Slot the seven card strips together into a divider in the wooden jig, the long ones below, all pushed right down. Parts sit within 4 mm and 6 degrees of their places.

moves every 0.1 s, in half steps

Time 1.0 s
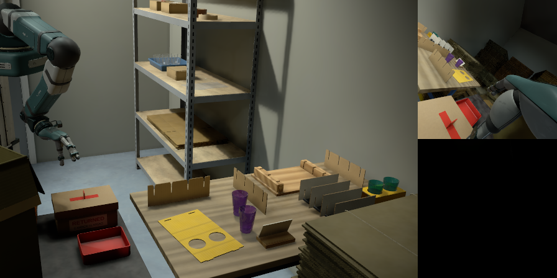C520 R385653594538588472564453440096t515488623i521606624m504606625e391557583

hold
B500500503
B500500513
B500500526
B500500540
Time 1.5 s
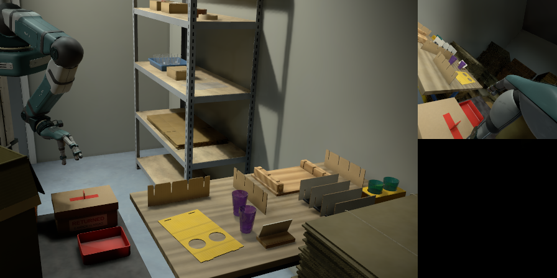C520 R386653597539588473566453442096t515488623i521606624m504606625e393557586

R500500502 B500500551
B500500561
B500500569
B500500575
B500500579
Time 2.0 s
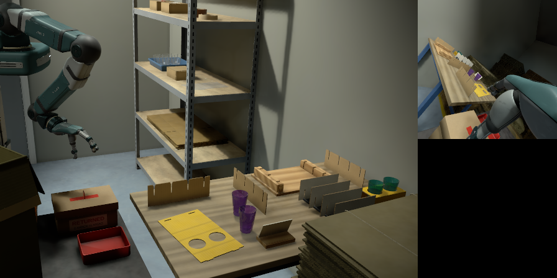C520 R395653616545588484579453460096t515488623i521606624m504606625e403557605

B500500581
B500500580
B500500577
B500500572
B500500565
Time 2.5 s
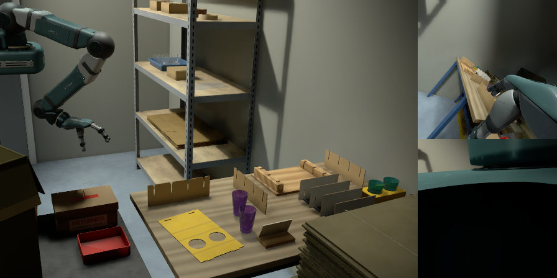C520 R398653639547588497586453483096t515488623i521606624m504606625e409557631

B500500555
B500500544
B500500532
B500500519
B501500507
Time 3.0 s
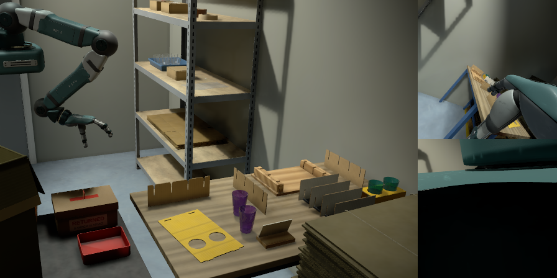C520 R397653650548588502588453494096t515488623i521606624m504606625e409557645

R501500498 B506500503
B515500507
B524500513
B533501518
B541501522
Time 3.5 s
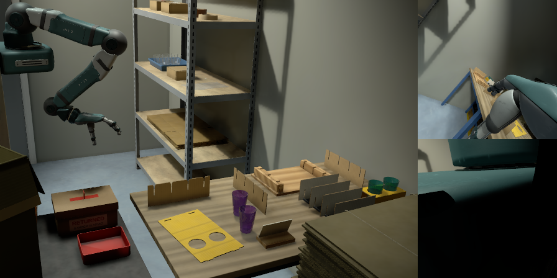C520 R406653659547588504588453498096t515488623i521606624m504606625e416557653

B548501525
R500500503 B555501528
B561502533
B566502536
B570502537
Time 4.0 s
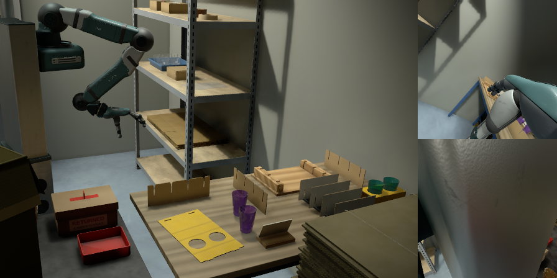C520 R428653686547588510588453508096t515488623i521606624m504606625e438557680

B572502537
B574503540
B574503540
B574503539
B572503537
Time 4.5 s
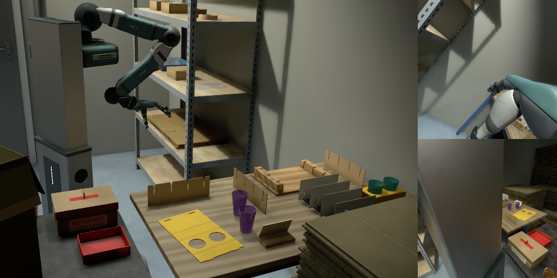C520 R451653724545588516586453520096t515488623i521606624m504606625e462557719

B569503537
B565502534
B560502530
B555502528
B548502526
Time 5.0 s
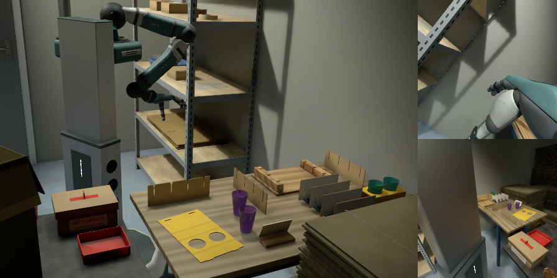C520 R466654758542588521583453530096t515488623i521606624m504606625e478557755

B540501520
B532501515
B523501511
B514501508
R499500498 B506501502
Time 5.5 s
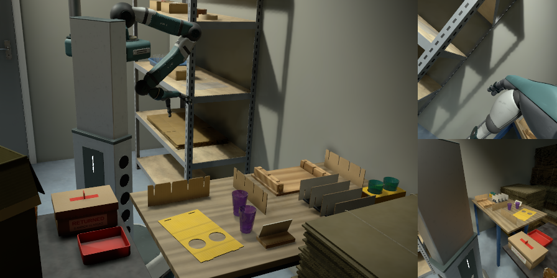C520 R472654772541588523582453534096t515488623i521606624m504606625e484557772

B501500494
B499500483
B499500471
R502500499 B500500459
B500500447
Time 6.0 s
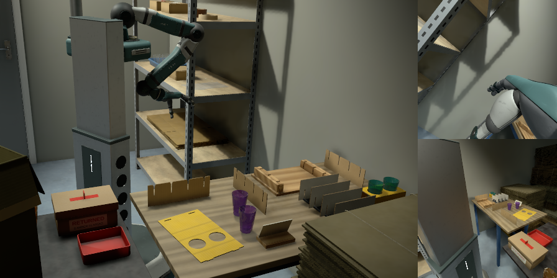C520 R476654764544588519584453525096t515488623i521606624m504606625e488557766

B500501437
B500501430
B501501425
B501501420
B500501417
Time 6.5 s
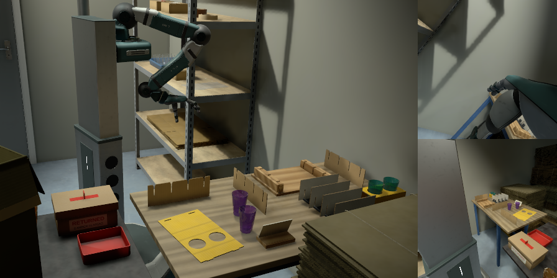C520 R484654743547588507588453503096t515488623i521606624m504606625e496557743

B500501418
B500501421
B501501425
B500501431
B501501439
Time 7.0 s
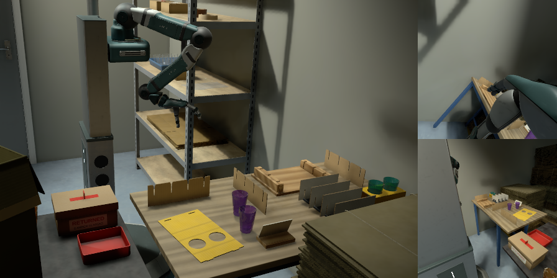C520 R485654720547588494586453479096t515488623i521606624m504606625e497557716

B500501449
B501501459
B500501471
B501501484
hold
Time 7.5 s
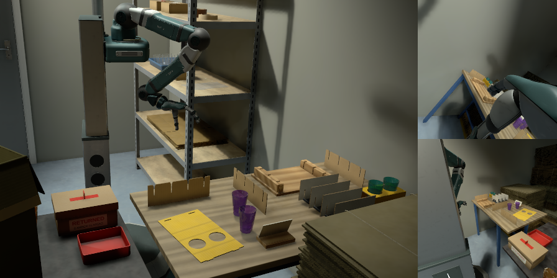C520 R484654711546588489583453470096t515488623i521606624m504606625e495557703

hold
hold
R523500484501502502500t500510501i500490501m500489500 B500500500
R551498467502506507500t500512501i500488501m500488500
R573498450504510509500t500512501i500486501m500488500
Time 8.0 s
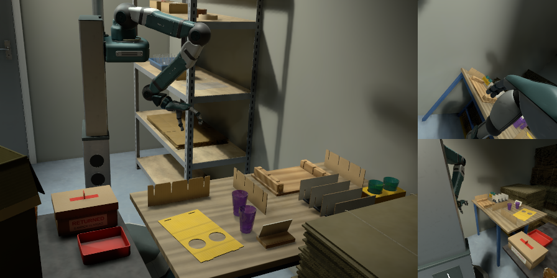C520 R491654707543589489583455467083t515498624i521595626m504596625e495552701

R582496438505512512500t500512500i500489500m500488500
R587496429505512512500t500512500i500489500m500488500
R584496424505512512500t500512500i500490500m500488500
R582496419505512512500t500512500i500489500m500488500
R576496416507512512500t500511500i500488500m500488500
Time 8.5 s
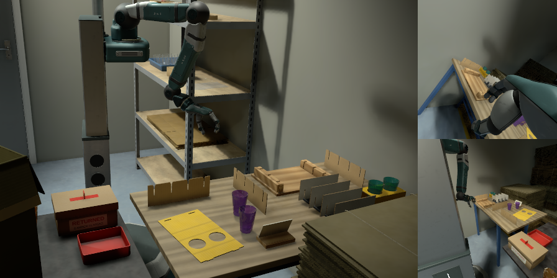C520 R512653688533594489583466456049t515514625i521579626m504579625e493531693

R572496415507512512500t500510500i500490500m500489500
R567496411507512512500t500507500m500495500
R565496406505512510500t500502500m500497500
R561496403505514510500t500499500i500498500
R555498402507514510500t500503499i500496499m500497499
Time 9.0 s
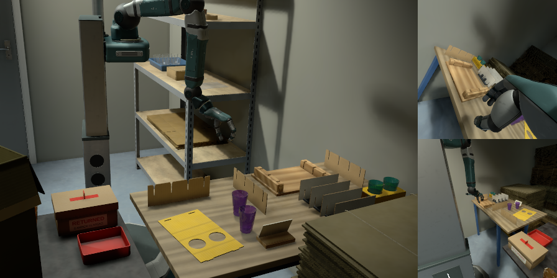C520 R529653665522597492580477445034t515521625i521570626m504571625e487521686

R552498400507512510500t500500499i500499500m500499500
R548498397507512510500t500502500i500501500
R545498396507512510500
R539498393508512509500
R535496392506512508500
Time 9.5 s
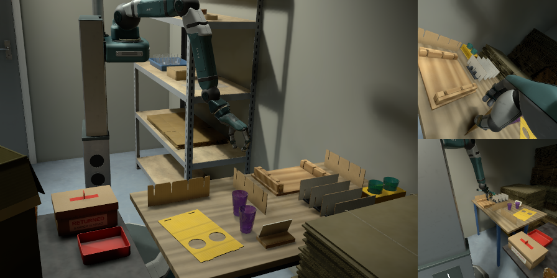C520 R541652639513599497575488435032t515523624i521570626m504570625e483522678

R531498392506512508500
R527498391508512509500
R521498390508514509500
R518498395507512506500
R514498417505510506500
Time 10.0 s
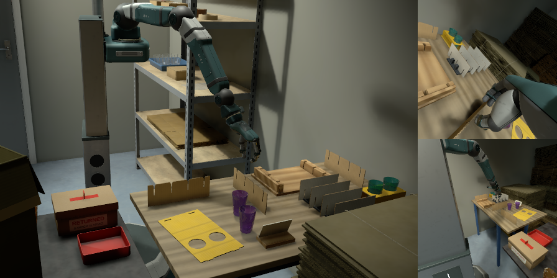C520 R547652612505600503568499427032t515523624i521570626m504570625e478534671

R506498442503506503500
R503498470
hold
hold
hold
R500498500500500500500
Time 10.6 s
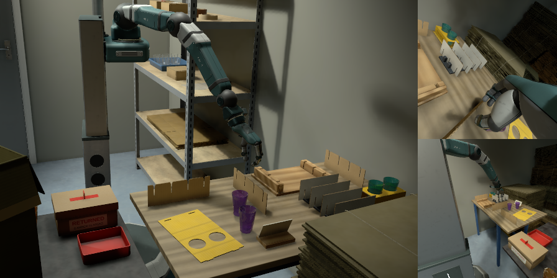C520 R548652606504600504567500425032t515523624i521570626m504570625e477540669

hold
hold
Re502500499
Re502500499
Re502500499
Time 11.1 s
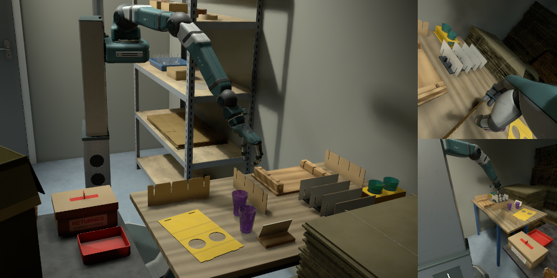C520 R548652606504600504567500425032t515523624i521570626m504570625e477540669

hold
hold
R500500500
hold
hold
hold
hold
hold
hold
hold
hold
hold
hold
hold
hold
hold
hold
hold
hold
R500498500
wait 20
R500498500
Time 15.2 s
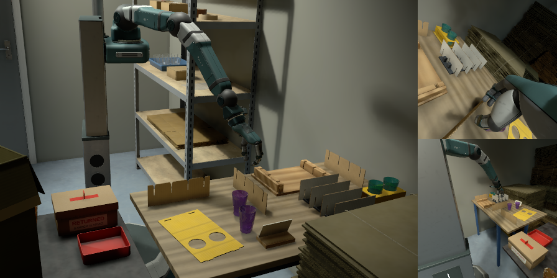C520 R548652606504600504567500425032t515523624i521570626m504570625e477540669

hold
hold
hold
hold
hold
hold
hold
hold
hold
hold
hold
hold
hold
hold
hold
hold
hold
hold
hold
hold
R500498500
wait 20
R500498500
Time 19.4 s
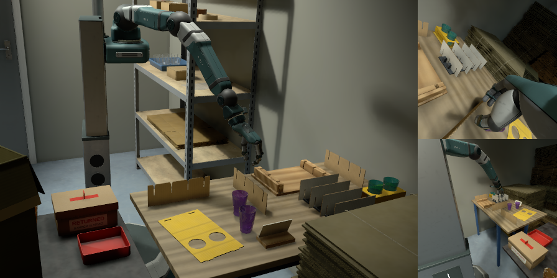C520 R548651606504600504567500425032t515523624i521570626m504570625e477540669

Re498500501
hold
Re498502501
Re498500501
Re498500501
Re498500501
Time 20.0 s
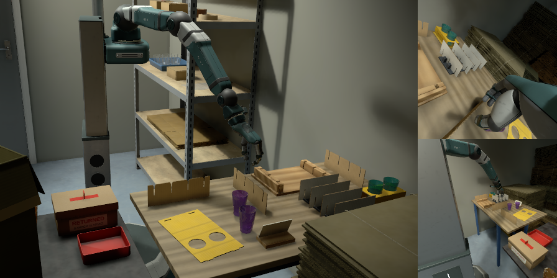C520 R548651606504600504567500425032t515523624i521570626m504570625e477539669

Re498502501
Re498502501
Re498502501
Re498502501
Re497502503
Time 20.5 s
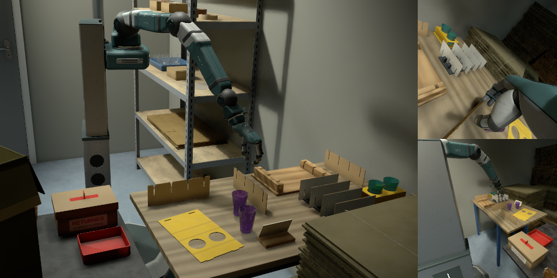C520 R548651606504600504567500425032t515523624i521570626m504570625e476540669

Re497502503
Re497504503
R500498500e497504503
Re496506505
Re494508505
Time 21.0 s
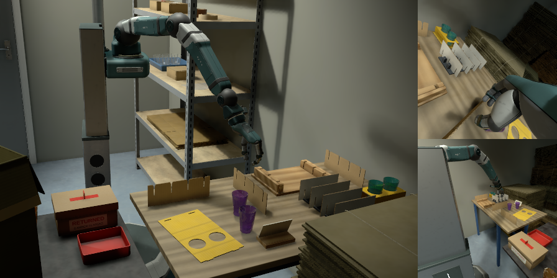C520 R548651606504600503567500425032t515523624i521570626m504570625e476541670

Re494508507
Re494508507
Re494510507
Re494512507
Re494512507
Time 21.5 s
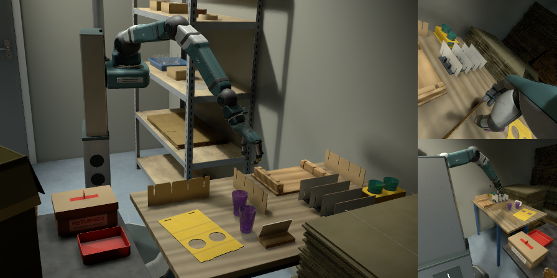C520 R548651606504600504567500425032t515523624i521570626m504570625e474544671

Re494512507
Re494512507
Re494514507
Re491514508
Re491516508
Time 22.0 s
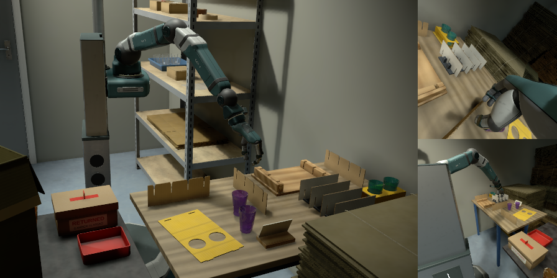C520 R548651606504600503567500425032t515523624i521570626m504570625e472547673

Re491516508
Re491516508
Re491518508
Re491518508
Re491520508
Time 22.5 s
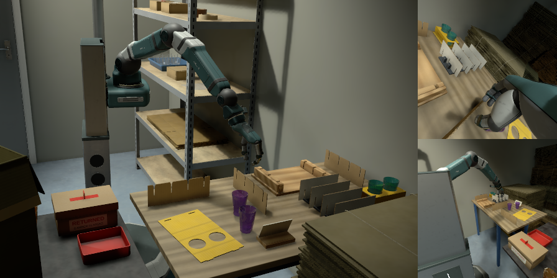C520 R548651606504600504567500425032t515523624i521570626m504570625e470551675

Re491520508
Re491522508
Re491522508
Re491524508
Re491524508
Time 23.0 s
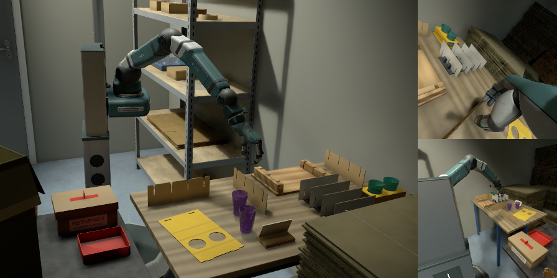C520 R548651606504600504567500425032t515523624i521570626m504570625e468557677

Re491524508
Re491524508
Re491526508
R500500500e494522507
Re494520505
